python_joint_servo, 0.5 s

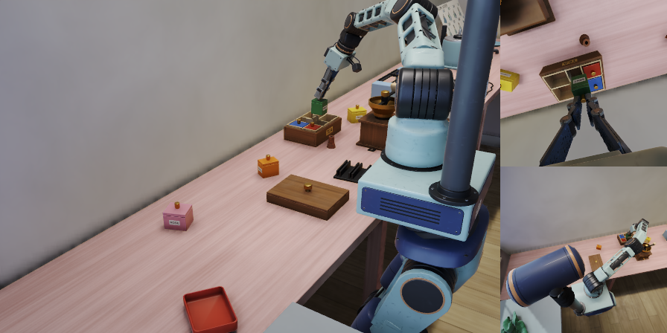R joints 72 68 39 51 -18 52 -46, 522 -570 952, 45 -3 -89, 8 100 1, 12. Torso joints 400. Base. Camera -217 1052 1504, 49 -76 -43, -85 -53 -3
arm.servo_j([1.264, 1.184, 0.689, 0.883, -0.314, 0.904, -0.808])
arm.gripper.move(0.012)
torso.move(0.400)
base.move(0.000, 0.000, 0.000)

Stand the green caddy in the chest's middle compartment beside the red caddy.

arm.servo_j([1.253, 1.244, 0.690, 0.804, -0.314, 0.921, -0.857])
arm.gripper.move(0.000)
